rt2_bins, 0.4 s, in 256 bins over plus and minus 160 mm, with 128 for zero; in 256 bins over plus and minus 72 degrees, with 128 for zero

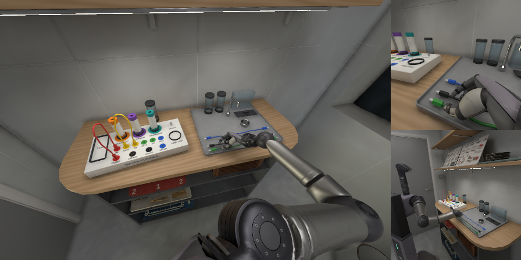R 328 -437 893, 37 63 -68, 86 -50 0, 9, tips 13 24 104, 13 55 106, 5 37 62, -9 34 55. Base. Head -43 45. Camera 109 -58 1411, 52 -48 -70, -68 -74 0

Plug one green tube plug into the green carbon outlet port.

0 131 134 111 128 128 129 223 128 128 128 128 128 128 128 128 128 128 128 128 128 128 128 128 128
